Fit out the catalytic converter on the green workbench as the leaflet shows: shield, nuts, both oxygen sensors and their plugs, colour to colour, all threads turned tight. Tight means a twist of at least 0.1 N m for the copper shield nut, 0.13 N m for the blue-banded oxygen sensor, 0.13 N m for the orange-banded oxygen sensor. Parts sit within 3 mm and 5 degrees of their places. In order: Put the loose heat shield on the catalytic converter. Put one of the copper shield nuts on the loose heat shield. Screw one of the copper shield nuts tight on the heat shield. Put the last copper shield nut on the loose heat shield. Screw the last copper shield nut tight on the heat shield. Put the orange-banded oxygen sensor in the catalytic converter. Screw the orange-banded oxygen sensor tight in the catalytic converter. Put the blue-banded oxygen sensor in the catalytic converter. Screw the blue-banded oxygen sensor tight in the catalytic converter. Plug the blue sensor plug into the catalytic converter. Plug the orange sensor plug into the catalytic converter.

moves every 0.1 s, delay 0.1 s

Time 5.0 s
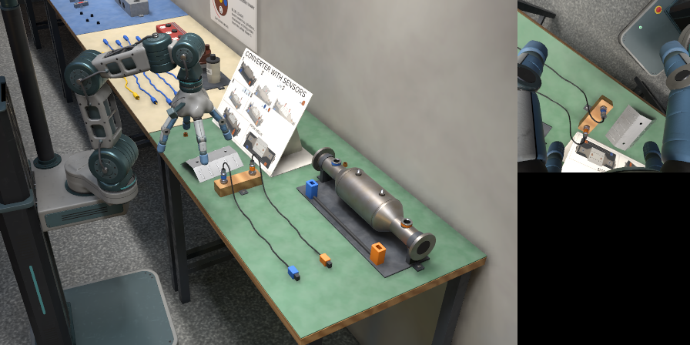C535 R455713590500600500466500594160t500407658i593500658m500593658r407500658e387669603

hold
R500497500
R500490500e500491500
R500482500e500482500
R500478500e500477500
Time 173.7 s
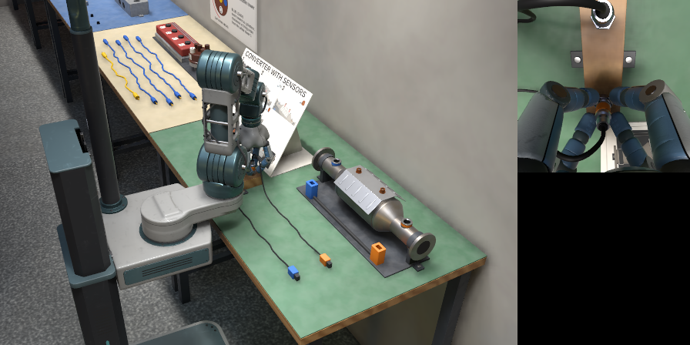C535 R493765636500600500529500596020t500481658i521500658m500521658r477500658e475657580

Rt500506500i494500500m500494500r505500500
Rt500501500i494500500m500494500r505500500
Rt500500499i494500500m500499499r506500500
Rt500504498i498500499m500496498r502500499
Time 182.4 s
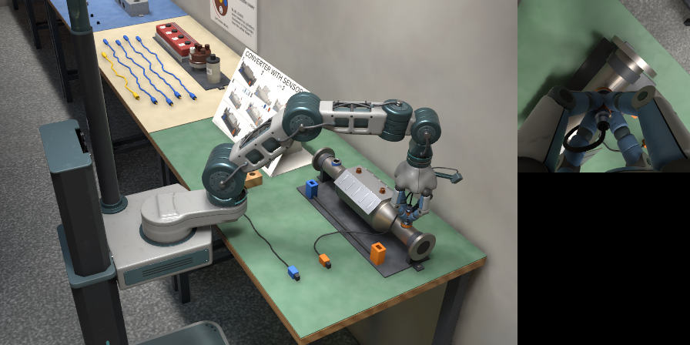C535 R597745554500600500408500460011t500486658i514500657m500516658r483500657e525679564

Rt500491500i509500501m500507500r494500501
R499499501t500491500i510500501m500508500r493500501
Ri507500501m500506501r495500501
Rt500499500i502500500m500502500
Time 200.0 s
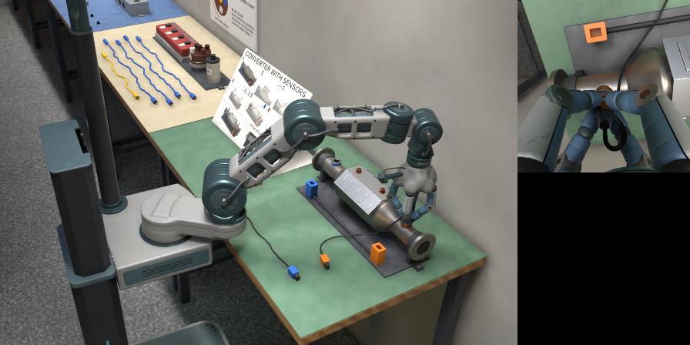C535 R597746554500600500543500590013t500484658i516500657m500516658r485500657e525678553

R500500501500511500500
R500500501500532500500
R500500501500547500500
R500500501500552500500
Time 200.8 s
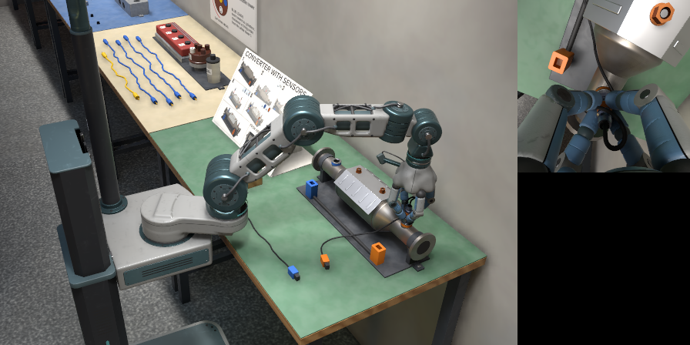C535 R597746554500600500600500497013t500484658i516500657m500516658r485500657e525677556

R501500501500553500500
R501500500500553500500
R501500500500553500500
R501500500500553500500
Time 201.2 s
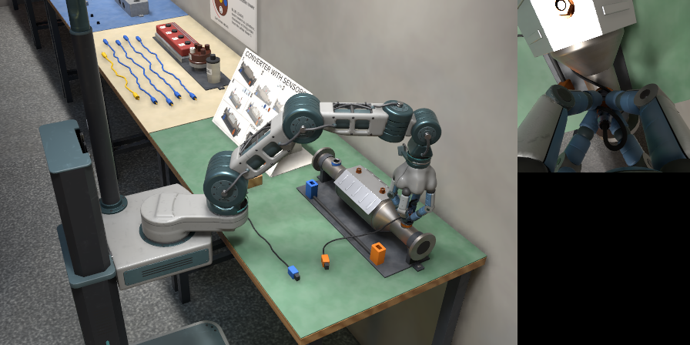C535 R597746554500600500570500428013t500484658i516500657m500516658r485500657e525677559

R501499500500553500500
R501499500500553500500
R500500500500553500500
R500499500500553500500
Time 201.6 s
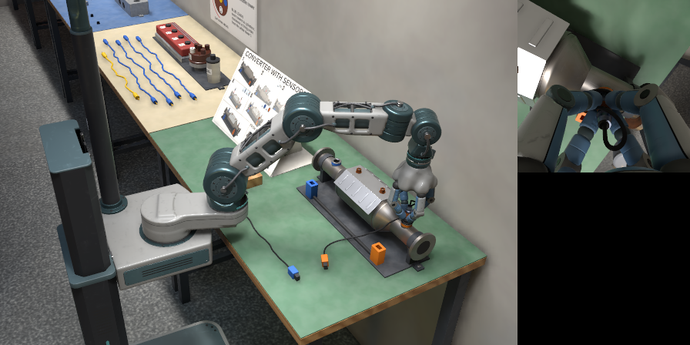C535 R597746554500600500500500400013t500484658i516500657m500516658r485500657e525678561

R500499500500553500500
R500499499500553500500
R500499499499553500500
R500499499499553500500
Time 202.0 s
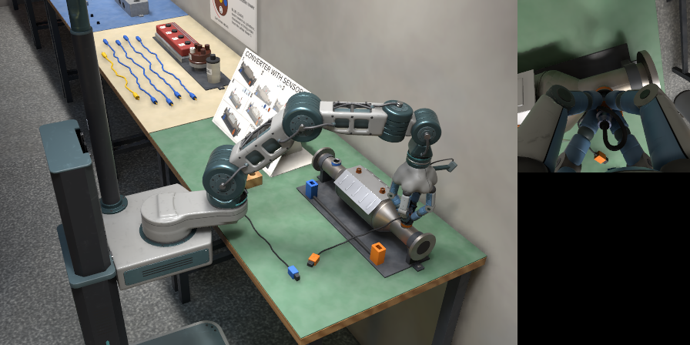C535 R597746554500600500430500428013t500484658i516500657m500516658r485500657e525679563

R500499499500542500500
R500499500500521500500e499498498
hold
hold
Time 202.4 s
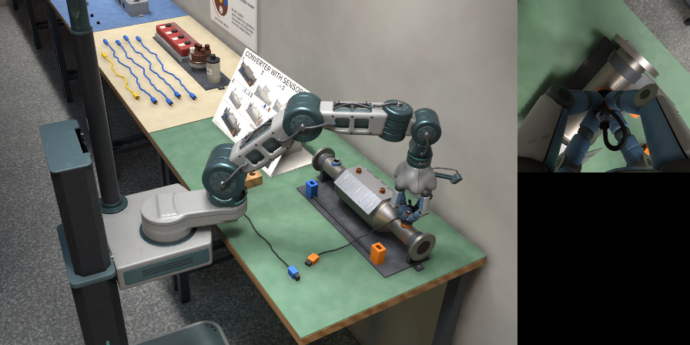C535 R597746554499600500409499459013t500485658i516500657m500516658r485500657e525679563

hold
Rt500508496i490500495m500488494r511500494
Rt500502498i497500497m500496497r503500497
Rt500495499i505500499m500504499r495500499
Rt500492500i507500500m500507500r492500500
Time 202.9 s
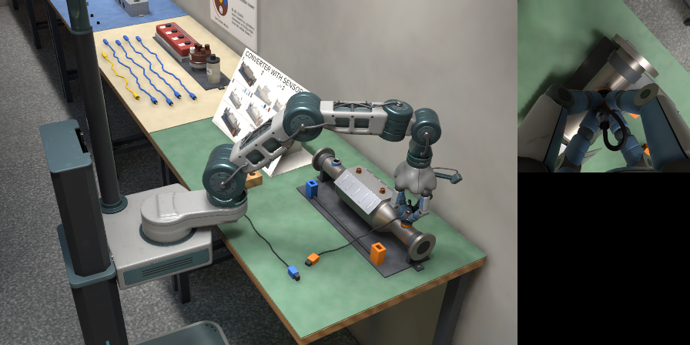C535 R597746554499600500409499459015t500483658i517500657m500517657r484500657e525679563

Rt500492500i507500501m500508500r491500501
Rt500495500m500505501r494500501
Rt500499500i502500501r498500501
hold
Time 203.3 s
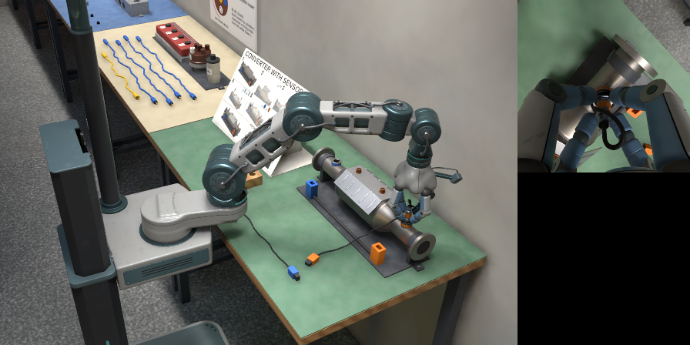C535 R597745554500600500409500459029t500476657i524500657m500524658r476500658e525679563

R500501500500496500500
R500501500500489500500
R500501500500475500500
R500500500500458500500
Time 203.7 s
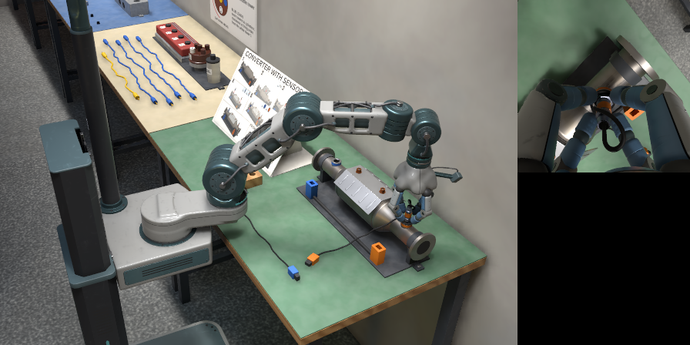C535 R597746554500600500418500443029t500476658i524500658m500524658r476500658e525679563

R499500500500448500500
R499500499501444500500
R500500500501443500500
R500500500500443500500
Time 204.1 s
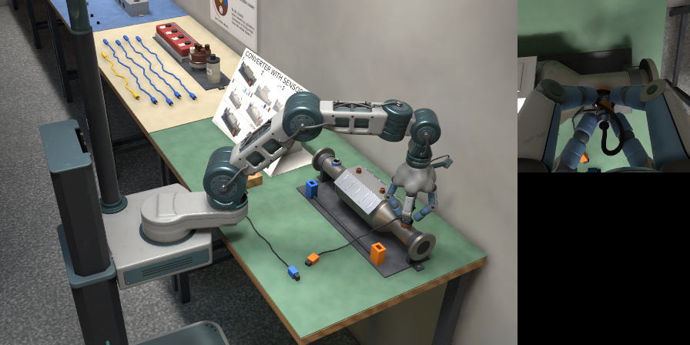C535 R597746554500600500483500402029t500476658i524500658m500524658r476500658e525678561

R500500500500444500500
R500500500500444500500
R500500499500443500500
R500500500500443500500
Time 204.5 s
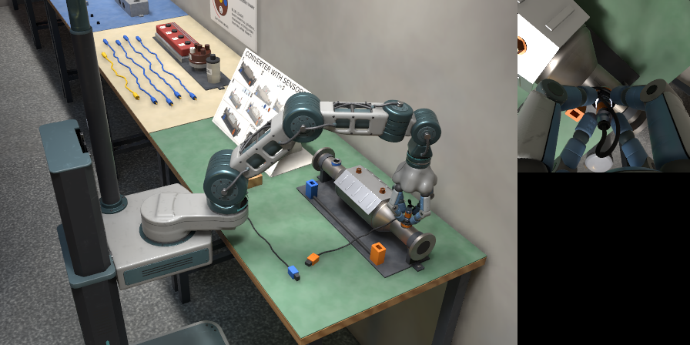C535 R597746554500600500560500420029t500476658i524500658m500524658r476500658e525677559

R500499500500444500500
R500500500500444500500
R500500500500443501500
R500500500500443501500
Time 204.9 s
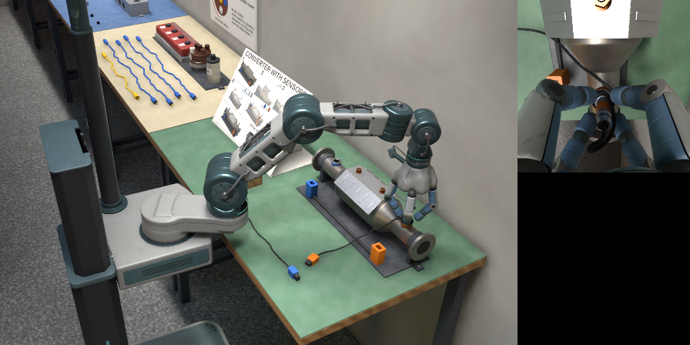C535 R597746554500600500600500490029t500476658i524500658m500524658r476500658e525677556

R500500500500444500500
R500500500501444500500
R500500500500443500500
R500500500500443500500
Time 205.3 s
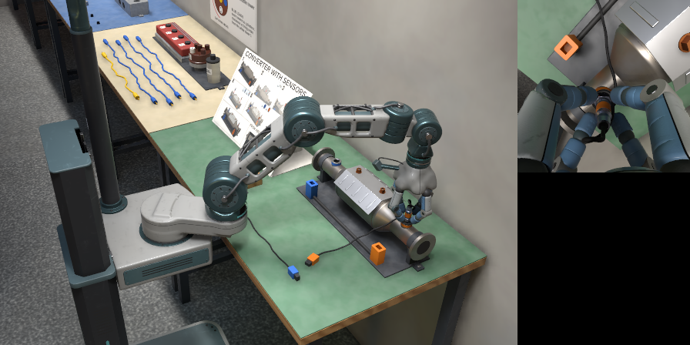C535 R597746554500600500575500566029t500476658i524500658m500524658r476500658e525677554

R499500501500456500500
R500500500500478500500
R500500500
hold
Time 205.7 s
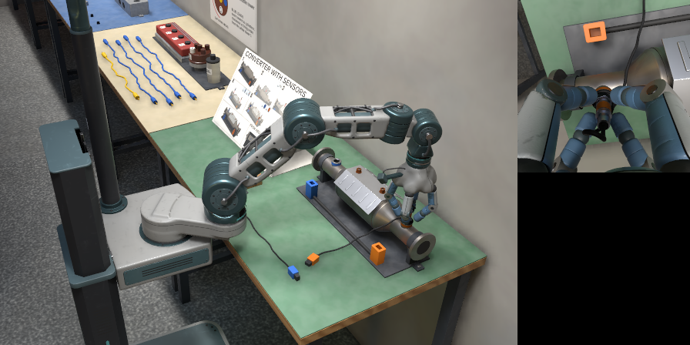C535 R597746554500600500542500591029t500476658i524500658m500524658r476500658e525678553

Rt500505500i494500500m500494500r506500500
hold
Rt500505500i494500500m500494500r506500500
Rt500505500i494500500m500494500r506500500
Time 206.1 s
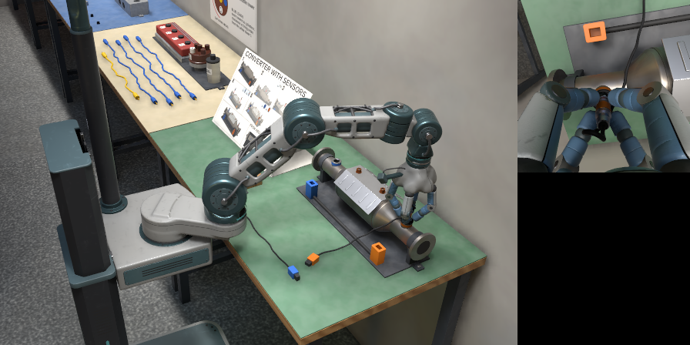C535 R597746554500600500543500590020t500481658i519500658m500520658r481500658e525678553

Rt500505500i494500499m500493499r506500499
Rt500501500i494500500m500492499r501500499
Rt500507496i490500495m500487494r512500494
R500501499t500520488i472500482m500469481r530500481
Rt500531480i458500466m500455465r544500467
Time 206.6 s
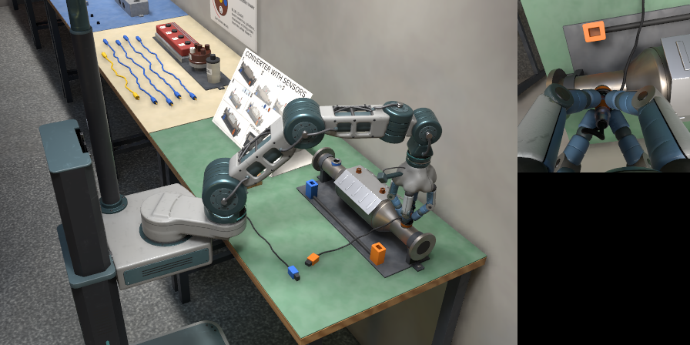C535 R597746554500600500543500590017t500483658i515500658m500519659r483500658e525678553

Rt500533477i455500460m500452459r547500460
R500500499500511500500i456500461r546500461
R500500499500532500500
R500500499500547500500
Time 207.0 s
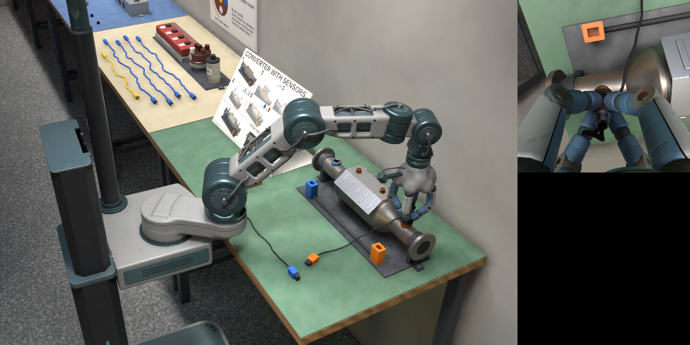C535 R597746554500600500553500585013t500484657i514500657m500516658r485500658e525677553

R500500499500553500500m500454461
R499499499500553501500
R499499499500553501500
R499499499500553500500
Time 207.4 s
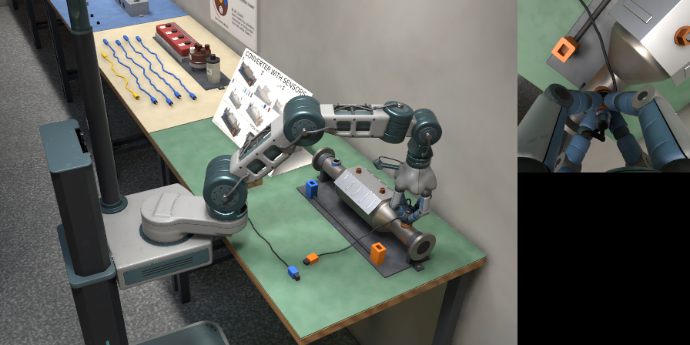C535 R597746554500600500597500526010t500485657i514500657m500514657r485500657e525677556

R499499500500554500500
R499499500500553500500
R499499500500553500500
R499499500500553500500
